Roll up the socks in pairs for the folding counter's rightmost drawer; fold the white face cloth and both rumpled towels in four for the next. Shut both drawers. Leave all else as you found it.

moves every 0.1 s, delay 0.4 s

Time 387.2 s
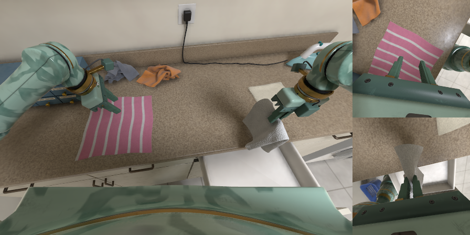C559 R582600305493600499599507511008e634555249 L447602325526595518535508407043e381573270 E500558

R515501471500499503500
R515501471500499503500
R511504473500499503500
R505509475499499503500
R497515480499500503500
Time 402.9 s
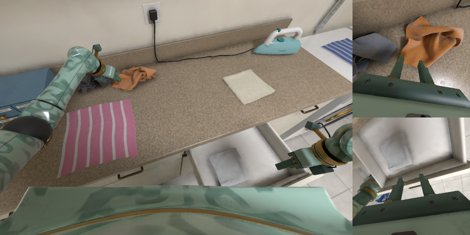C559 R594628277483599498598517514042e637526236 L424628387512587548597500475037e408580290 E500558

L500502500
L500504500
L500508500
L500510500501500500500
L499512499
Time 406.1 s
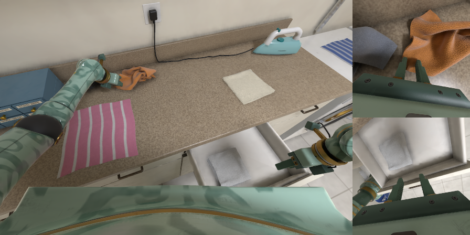C559 R594628277483599498598517514042e637526236 L423639389511586550597500478024e411582290 E500558

hold
hold
L500503499500500500495
hold
hold
hold
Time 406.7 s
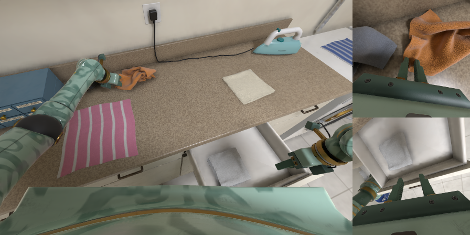C559 R594628277483599498598517514042e637526236 L423639389511586550597500478016e411582290 E500558

L499502500499500500496
hold
L500503500
L500503499
hold
hold
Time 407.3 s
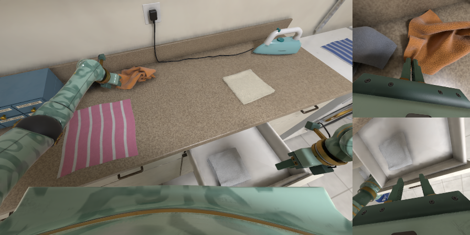C559 R594628277483599498598517514042e637526236 L423639389511586550597500477006e411582290 E500558

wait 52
L501497499
L503491498
L506482497
L508475496
L511471495500501500500
L513470496501502500500
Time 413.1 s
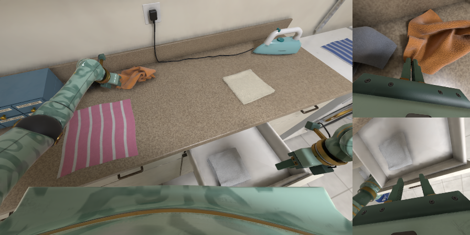C559 R594628277483599498598517514042e637526236 L423638388511586549597500478006e411582289 E500558

L514469497503501499500
L516469497503501499500
L517469497504502499500
L517469498504502499500
L517470497504502498500
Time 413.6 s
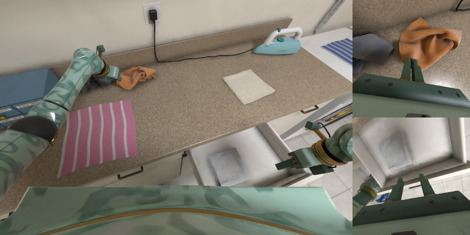C559 R594628277483599498598517514042e637526236 L429625386512586550597501476006e407582288 E500558

L518470497504502498500
L518471496504502499500
L519471496505502499500
L520472495505502498500
L521473494505502498500
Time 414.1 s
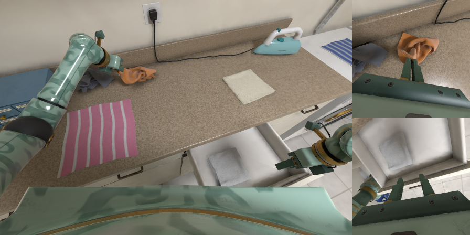C559 R594628277483599498598517514042e637526236 L437609385515581556596500474006e406581288 E500558

L521474493505501499500
L522474493505501499500
L523474493504502498500
L523474492504502498500
L522474492505502498500
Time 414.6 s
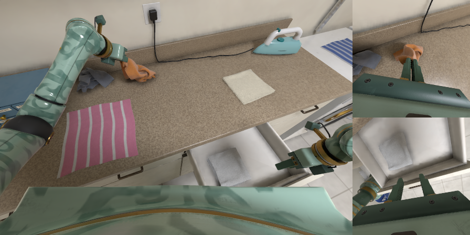C559 R594628277483599498598517514042e637526236 L448594382519576562596500471006e407581289 E500558

L522474492505502498500
L522474492505502498500
L523474492505501498500
L522474492505501499500
L523474492505502499500
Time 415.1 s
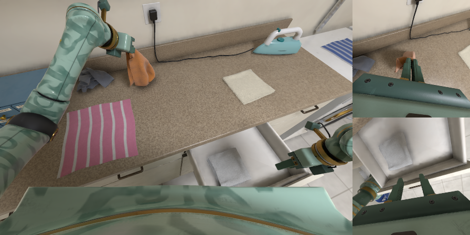C559 R594628277483599498598517514042e637526236 L459581379523570568595500468006e410579292 E500558

L522475490505502498500
L522475489504502498500
L521476487504502498500
L521475487504502498500
L521476486504502498500
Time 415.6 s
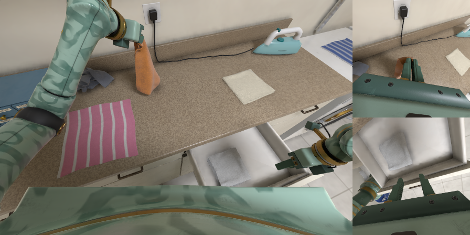C559 R594628277483599498598517514042e637526236 L471567374527563573594500466006e415577296 E500558

L522476486504502498500
L522476486505502498500
L522475486505502499500
L521476486504502499500
L522476485504502498500
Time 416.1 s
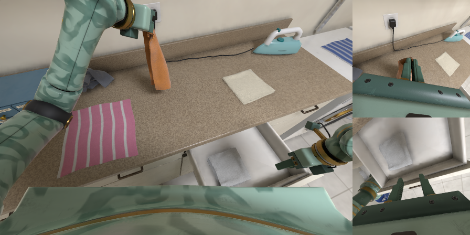C559 R594628277483599498598517514042e637526236 L482555368531556577593499463005e421574300 E500558

L521476486504502498500
L521476486504502498500
L520477486504502498500
L518479487504501498500
L514484490503501499500
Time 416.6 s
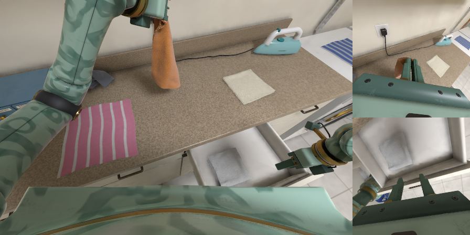C559 R594628277483599498598517514042e637526236 L494542360535549580592500460005e429569304 E500558

L510488493502501499500
L505494497
hold
L500499500
hold
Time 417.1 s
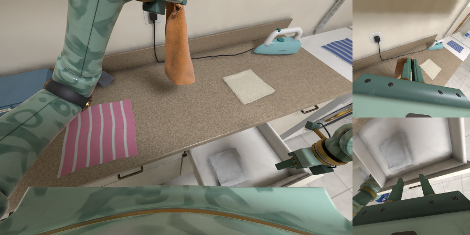C559 R594628277483599498598517514042e637526236 L503532354538543582591500458005e436564306 E500558

hold
hold
hold
hold
hold
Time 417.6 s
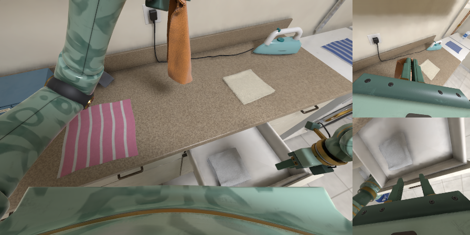C559 R594628277483599498598517514042e637526236 L504531354539543582590500457005e437564307 E500558

hold
hold
hold
hold
hold
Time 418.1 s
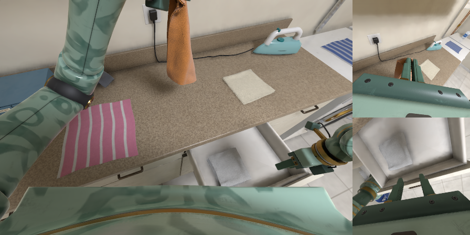C559 R594628277483599498598517514042e637526236 L504531354539543582590500457005e437564307 E500558

hold
hold
hold
hold
hold
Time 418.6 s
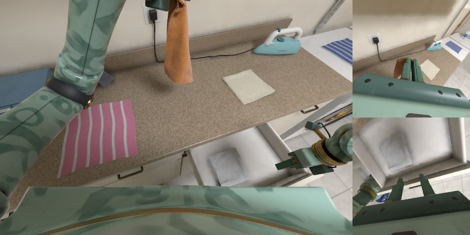C559 R594628277483599498598517514042e637526236 L504531354539543582590500457005e437564307 E500558

hold
hold
hold
hold
hold
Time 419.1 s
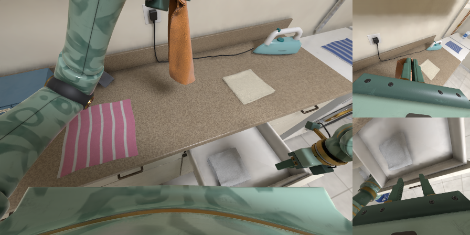C559 R594628277483599498598517514042e637526236 L504531354539543582590500457005e437564307 E500558

hold
hold
hold
hold
hold
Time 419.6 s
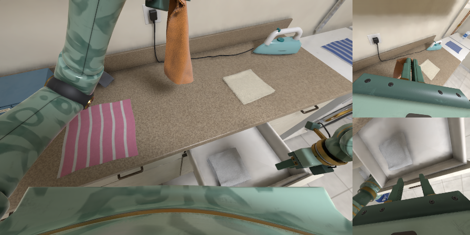C559 R594628277483599498598517514042e637526236 L504531354539543582590500457005e437564307 E500558

hold
hold
hold
hold
hold
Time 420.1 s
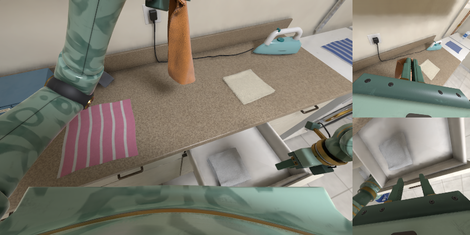C559 R594628277483599498598517514042e637526236 L504531354539543582590500457005e437564307 E500558

hold
hold
hold
hold
hold
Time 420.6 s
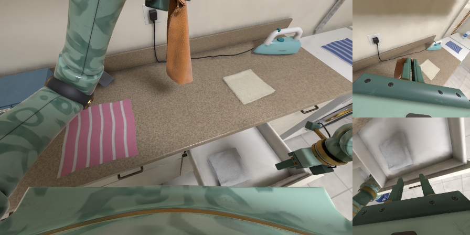C559 R594628277483599498598517514042e637526236 L504531354539543582590500457005e437564307 E500558

hold
hold
hold
hold
hold
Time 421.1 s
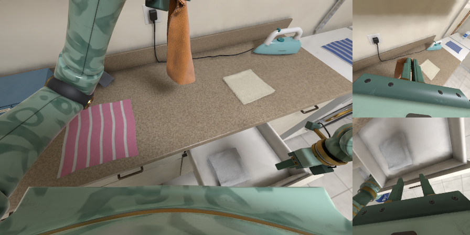C559 R594628277483599498598517514042e637526236 L504531354539543582590500457005e437564307 E500558

hold
hold
hold
hold
hold
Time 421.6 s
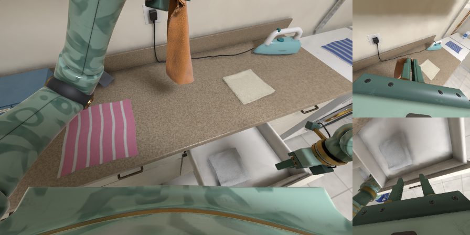C559 R594628277483599498598517514042e637526236 L504531354539543582590500457005e437564307 E500558

hold
hold
hold
hold
hold
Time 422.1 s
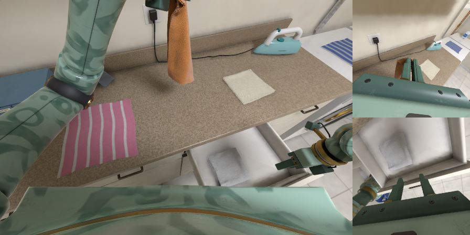C559 R594628277483599498598517514042e637526236 L504531354539543582590500457005e437564307 E500558

hold
hold
hold
hold
hold
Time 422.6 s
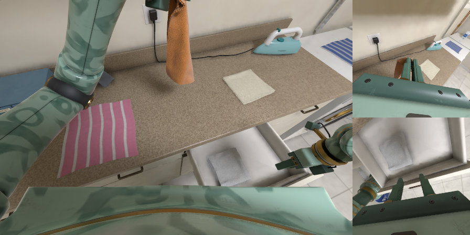C559 R594628277483599498598517514042e637526236 L504531354539543582590500457005e437564307 E500558

hold
hold
hold
hold
hold
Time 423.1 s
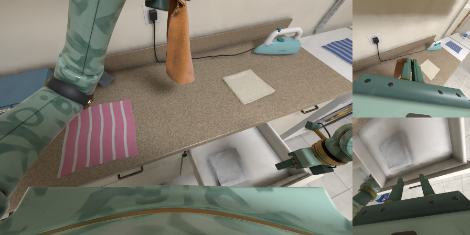C559 R594628277483599498598517514042e637526236 L504531354539543582590500457005e437564307 E500558

hold
hold
hold
hold
hold
